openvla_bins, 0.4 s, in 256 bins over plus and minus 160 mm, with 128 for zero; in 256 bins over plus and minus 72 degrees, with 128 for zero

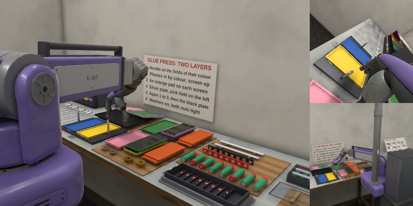R -149 54 1113, 4 94 34, -73 -20 65, 78, tips 15 1 122, 24 93 122, 6 95 123, -9 32 78, -19 32 70. Base. Camera 1237, 2 -96 -27

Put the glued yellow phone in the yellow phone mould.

170 143 90 119 130 117 209 128 128 128 128 128 128 128 128 128 128 128 128 128 128 128 128 128 128
